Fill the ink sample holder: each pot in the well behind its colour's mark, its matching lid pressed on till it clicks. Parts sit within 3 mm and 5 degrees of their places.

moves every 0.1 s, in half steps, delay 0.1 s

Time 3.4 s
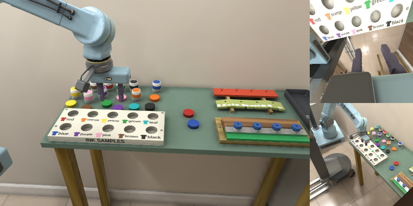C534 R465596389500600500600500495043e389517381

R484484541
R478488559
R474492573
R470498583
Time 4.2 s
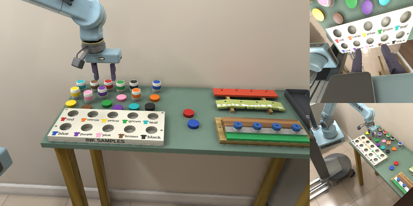C534 R455595417500600500600500495043e383516389

R469542587
R469548587
R469552587
R471556581
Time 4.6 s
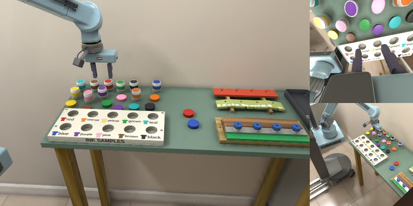C534 R449604436500600500600500495043e384518398

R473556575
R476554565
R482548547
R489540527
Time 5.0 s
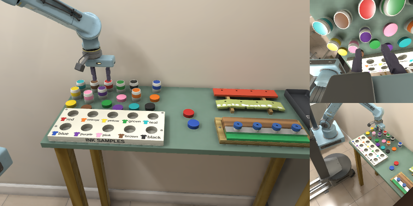C534 R443616452500600500600500495043e387523408

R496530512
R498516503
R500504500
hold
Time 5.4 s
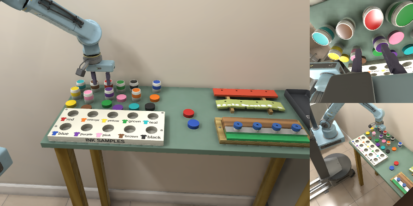C534 R442621454500600500600500495043e388526411

hold
hold
R504490498
R509484494
R523490490
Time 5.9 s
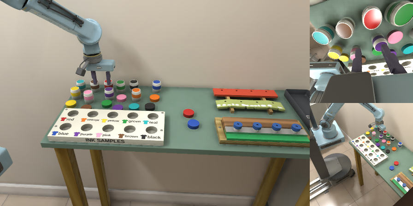C534 R443620454500600500600500495043e388526411

R534504485
R532514484
R521516489
R511510496
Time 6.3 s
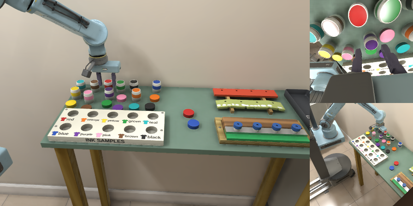C534 R449621451500600500600500495043e391527410

hold
hold
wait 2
R500510500
R500520500
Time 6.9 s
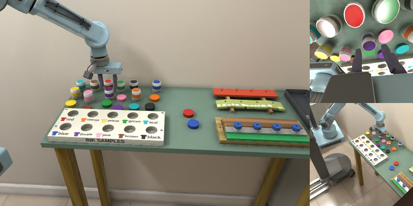C534 R450622451500600500600500495043e393528410

R500530500
R500532500
R500528500
R500520500
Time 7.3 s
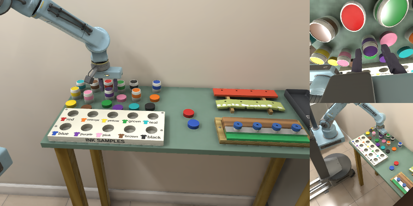C534 R450628451500600500600500495043e394530411

R500512500
hold
hold
R500500500500500500491
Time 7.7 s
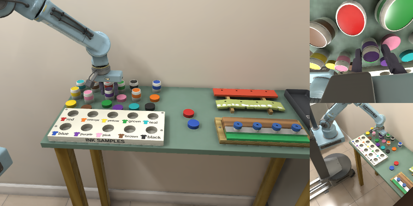C534 R450631450500600500600500495043e395531412

hold
R503500500
hold
R500500500500500500496
